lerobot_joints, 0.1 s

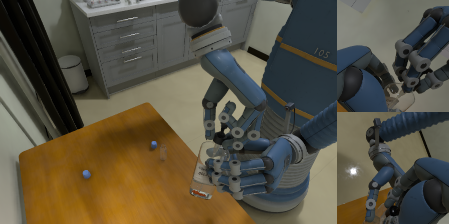R joints 99 18 85 73 -55 -63 -84, 726 65 274, 36 14 -92, -56 82 -10, 20, tips 27 51 198, 42 95 199, 11 97 200, -19 69 90. L joints 109 0 15 115 -4 98 50, 748 84 204, 73 -64 -22, -67 -64 -37, 39, tips 27 -40 198, 37 -106 199, 7 -105 199, -21 -103 194. Torso joints 238. Camera 1026 270 679, -40 -61 -69, -84 55 0
{"right_j1.pos": 99.5, "right_j2.pos": 17.9, "right_j3.pos": 85.1, "right_j4.pos": 73.3, "right_j5.pos": -55.3, "right_j6.pos": -62.8, "right_j7.pos": -84.2, "right_grip.pos": 13, "right_thumb_x.pos": 26.9, "right_thumb_y.pos": 50.6, "right_thumb_z.pos": 197.9, "right_index_x.pos": 41.9, "right_index_y.pos": 95.1, "right_index_z.pos": 199.5, "right_middle_x.pos": 11.0, "right_middle_y.pos": 97.3, "right_middle_z.pos": 199.6, "right_ring_x.pos": -19.2, "right_ring_y.pos": 69.0, "right_ring_z.pos": 90.2, "left_j1.pos": 108.8, "left_j2.pos": 0.4, "left_j3.pos": 14.9, "left_j4.pos": 114.6, "left_j5.pos": -3.6, "left_j6.pos": 97.9, "left_j7.pos": 49.9, "left_grip.pos": 25, "left_thumb_x.pos": 26.5, "left_thumb_y.pos": -40.3, "left_thumb_z.pos": 197.6, "left_index_x.pos": 36.8, "left_index_y.pos": -105.7, "left_index_z.pos": 199.0, "left_middle_x.pos": 7.0, "left_middle_y.pos": -104.7, "left_middle_z.pos": 199.2, "left_ring_x.pos": -21.4, "left_ring_y.pos": -102.6, "left_ring_z.pos": 193.5, "t1.pos": 237.7}

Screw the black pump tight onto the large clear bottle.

{"right_j1.pos": 100.5, "right_j2.pos": 26.4, "right_j3.pos": 80.8, "right_j4.pos": 87.1, "right_j5.pos": -61.0, "right_j6.pos": -40.4, "right_j7.pos": -56.9, "right_grip.pos": 3, "right_thumb_x.pos": 29.0, "right_thumb_y.pos": 74.5, "right_thumb_z.pos": 190.9, "right_index_x.pos": 39.8, "right_index_y.pos": 83.8, "right_index_z.pos": 195.8, "right_middle_x.pos": 9.8, "right_middle_y.pos": 84.7, "right_middle_z.pos": 194.7, "right_ring_x.pos": -19.3, "right_ring_y.pos": 69.1, "right_ring_z.pos": 90.3, "left_j1.pos": 106.9, "left_j2.pos": 0.1, "left_j3.pos": 17.8, "left_j4.pos": 113.8, "left_j5.pos": 0.5, "left_j6.pos": 101.4, "left_j7.pos": 49.0, "left_grip.pos": 16, "left_thumb_x.pos": 27.1, "left_thumb_y.pos": -62.9, "left_thumb_z.pos": 191.9, "left_index_x.pos": 36.8, "left_index_y.pos": -91.3, "left_index_z.pos": 195.2, "left_middle_x.pos": 8.1, "left_middle_y.pos": -97.8, "left_middle_z.pos": 197.3, "left_ring_x.pos": -21.8, "left_ring_y.pos": -99.7, "left_ring_z.pos": 192.8, "t1.pos": 238.1}
